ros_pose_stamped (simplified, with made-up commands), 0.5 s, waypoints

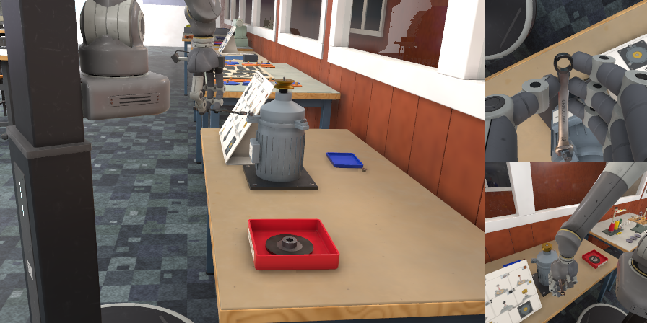R 392 163 214, 7 5 -100, 83 55 9, 7, tips 0 -19 175, 30 13 178, 0 12 178, -30 13 178. Base. Camera -317 -1035 488, 55 77 -31, 82 -57 4
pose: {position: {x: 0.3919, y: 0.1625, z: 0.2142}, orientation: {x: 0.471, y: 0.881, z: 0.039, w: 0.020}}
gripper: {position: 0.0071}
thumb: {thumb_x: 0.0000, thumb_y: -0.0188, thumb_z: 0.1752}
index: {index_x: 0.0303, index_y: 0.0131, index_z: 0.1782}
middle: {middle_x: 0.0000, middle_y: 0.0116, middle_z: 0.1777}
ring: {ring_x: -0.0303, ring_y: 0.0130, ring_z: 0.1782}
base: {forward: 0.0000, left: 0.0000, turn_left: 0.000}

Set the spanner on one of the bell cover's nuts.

pose: {position: {x: 0.3982, y: 0.1555, z: 0.2150}, orientation: {x: 0.470, y: 0.881, z: 0.043, w: 0.023}}
gripper: {position: 0.0000}
thumb: {thumb_x: 0.0000, thumb_y: -0.0007, thumb_z: 0.1678}
index: {index_x: 0.0303, index_y: 0.0024, index_z: 0.1743}
middle: {middle_x: 0.0000, middle_y: 0.0028, middle_z: 0.1738}
ring: {ring_x: -0.0303, ring_y: 0.0030, ring_z: 0.1744}
